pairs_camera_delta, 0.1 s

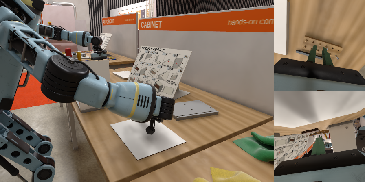R -2 66 762, -42 5 90, -89 15 -43, 0. L -287 -176 1378, 5 95 31, -84 21 -50, 20. Base. Camera 1139, 1 -94 -33

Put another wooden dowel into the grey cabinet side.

R: position x=+0 y=+0 z=+0 | L: position x=-2 y=+12 z=+2 rotation rx=+1.4 ry=+2.7 rz=+4.2 | base forward=+0 left=+0 turn_left=+0.0
